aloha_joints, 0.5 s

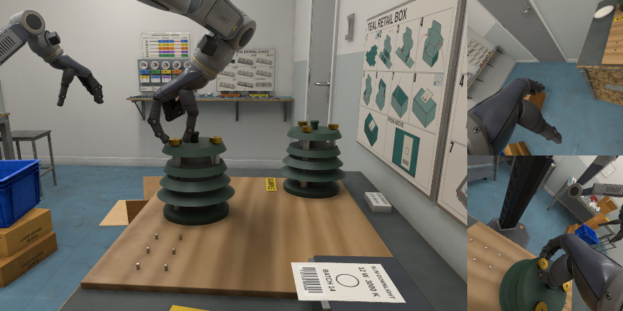R joints 54 70 -95 78 107 -91 -105, 409 -225 187, 0 0 -100, -62 79 0, 26, tips 12 26 124, 24 64 124, 6 68 125, -10 42 56, -22 42 51. L joints 17 9 1 118 11 -92 -15, 436 273 224, 0 0 -100, -100 0 0, 96, tips 15 12 123, 21 -106 124, 4 -106 125, -13 -107 122, -28 -104 102. Torso joints 692. Base. Camera 1 -786 321, 69 68 -25, 70 -72 0
[0.297, 0.156, 0.022, 2.068, 0.186, -1.603, -0.254, 1.00, 0.015, 0.012, 0.123, 0.021, -0.106, 0.124, 0.004, -0.106, 0.125, -0.013, -0.107, 0.122, -0.028, -0.104, 0.102, 0.951, 1.224, -1.651, 1.361, 1.875, -1.580, -1.835, 0.27, 0.012, 0.026, 0.124, 0.024, 0.064, 0.124, 0.006, 0.068, 0.125, -0.010, 0.042, 0.056, -0.022, 0.042, 0.051, 0.692, 0.000, 0.000, 0.000]

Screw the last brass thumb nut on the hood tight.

[0.298, 0.152, 0.022, 2.070, 0.187, -1.601, -0.255, 1.00, 0.015, 0.012, 0.123, 0.021, -0.106, 0.124, 0.004, -0.106, 0.125, -0.013, -0.107, 0.122, -0.028, -0.104, 0.102, 0.756, 1.283, -1.684, 1.269, 1.831, -1.785, -2.229, 0.28, 0.014, 0.026, 0.125, 0.024, 0.067, 0.125, 0.006, 0.069, 0.126, -0.010, 0.041, 0.063, -0.022, 0.040, 0.058, 0.693, 0.000, 0.000, 0.000]
